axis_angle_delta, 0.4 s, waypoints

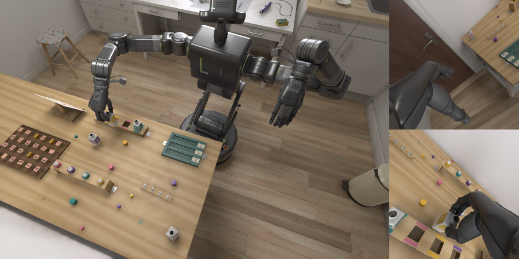R 565 -342 144, 0 0 -100, 98 18 0, 29, tips 15 23 124, 23 67 126, 6 66 126, -11 42 56, -22 42 51. L 349 350 336, 0 0 -100, -100 0 0, 96, tips 15 12 123, 21 -106 124, 4 -106 125, -13 -107 122, -28 -104 102. Base. Camera 901 262 901, -50 -22 -84, -44 90 2

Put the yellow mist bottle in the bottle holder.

right position: 0.0 0.0 0.0; rotation: -0.97 0.24 0.06 0.1; gripper: 1.4; thumb: 0.2 1.8 -0.4; index: -0.1 -0.9 -0.2; middle: 0.0 -0.9 -0.4; ring: 0.0 0.0 0.0; little: 0.1 0.0 0.0
left rotation: -0.76 0.64 -0.10 0.2
base: -1.0 -0.2 -4.5
